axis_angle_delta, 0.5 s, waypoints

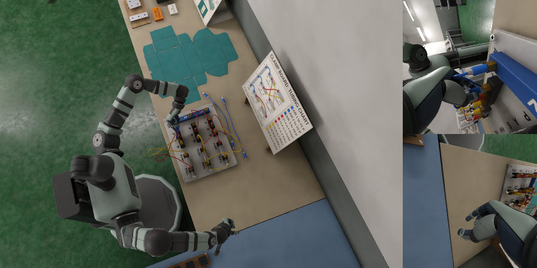R 495 -344 940, 64 -38 -67, -18 78 -60, 13, tips 13 22 105, 13 58 106, 5 36 62, -8 34 56. L 396 249 877, 4 -72 -69, 99 10 -5, 2, tips 11 -29 104, 13 -49 106, 6 -38 53, -8 -36 47. Base. Camera 385 -374 2408, 8 33 -94, 94 -33 -4

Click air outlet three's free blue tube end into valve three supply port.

right position: 0.1 0.0 0.0; gripper: 1.3; thumb: 0.0 0.0 0.0; index: -0.1 0.0 0.0; middle: 0.0 0.0 -0.1; ring: 0.0 0.1 0.0
left position: 0.2 0.1 -0.4; rotation: 0.15 -0.17 -0.97 1.9; gripper: 0.0; thumb: 0.4 -2.0 -0.8; index: 0.5 2.3 -1.0; middle: 0.0 0.0 0.0; ring: 0.0 0.0 0.0
